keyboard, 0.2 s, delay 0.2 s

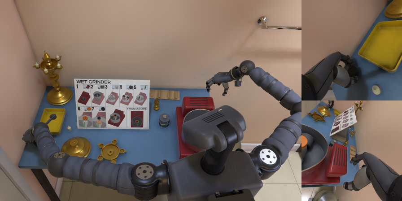R 383 1022 988, -1 100 -1, -92 0 40, 66, tips 15 6 124, 24 87 126, 7 88 125, -10 40 66, -21 39 59. L -572 1223 783, 0 100 0, 89 0 -45, 33, tips 15 -23 124, 24 -70 125, 6 -72 125, -10 -40 61, -21 -40 55. Base. Camera 1254, 2 75 67, 100 -3 0

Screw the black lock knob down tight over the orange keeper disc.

L> d36 r22 s3 e1 x15 ring 0 0 -1 little 0 -1 -2
